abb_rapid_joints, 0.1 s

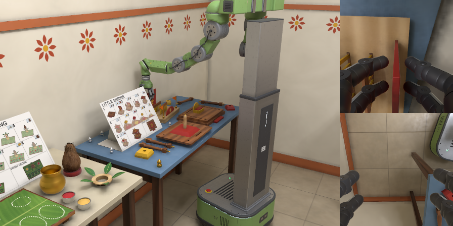R joints 75 -28 85 54 123 144 -57, 181 -563 266, 0 0 -100, -26 97 0, 93, tips 18 -55 147, 18 55 147, -18 54 147, -18 -54 147. L joints 8 33 14 41 34 -107 -131, 620 269 126, 0 0 -100, 92 38 0, 20, tips 18 18 147, 18 -18 146, -18 -18 146, -18 18 146. Torso joints 787. Base. Camera -1184 1826 895, 67 -66 -34, -70 -71 0
T_ROB_R: MoveAbsJ [74.9,-28.2,84.9,54.3,123.0,144.1,-56.9], vmax, fine, tool0;
T_ROB_R: g_MoveTo 93.5;
T_ROB_R: Set_thumb [18.4,-54.6,146.6];
T_ROB_R: Set_index [18.4,54.8,147.0];
T_ROB_R: Set_middle [-18.4,54.0,146.8];
T_ROB_R: Set_ring [-18.4,-54.5,147.1];
T_ROB_L: MoveAbsJ [7.5,32.9,14.4,41.0,34.0,-107.0,-130.9], vmax, fine, tool0;
T_ROB_L: g_MoveTo 19.8;
T_ROB_L: Set_thumb [18.4,17.9,146.6];
T_ROB_L: Set_index [18.4,-17.9,146.4];
T_ROB_L: Set_middle [-18.4,-17.9,146.4];
T_ROB_L: Set_ring [-18.4,17.9,146.4];
Set_torso [787.1];
Set_base [0.0,0.0,0.0];

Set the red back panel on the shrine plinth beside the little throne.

T_ROB_R: MoveAbsJ [74.9,-28.3,84.9,54.3,123.0,144.1,-56.9], vmax, fine, tool0;
T_ROB_R: g_MoveTo 94.0;
T_ROB_R: Set_thumb [18.4,-55.1,146.5];
T_ROB_R: Set_index [18.4,55.2,147.0];
T_ROB_R: Set_middle [-18.4,54.9,146.8];
T_ROB_R: Set_ring [-18.4,-54.8,147.1];
T_ROB_L: MoveAbsJ [7.5,32.9,13.5,40.8,33.1,-105.2,-131.7], vmax, fine, tool0;
T_ROB_L: g_MoveTo 19.6;
T_ROB_L: Set_thumb [18.4,17.6,146.7];
T_ROB_L: Set_index [18.4,-17.8,147.0];
T_ROB_L: Set_middle [-18.4,-17.8,147.0];
T_ROB_L: Set_ring [-18.4,17.8,147.0];
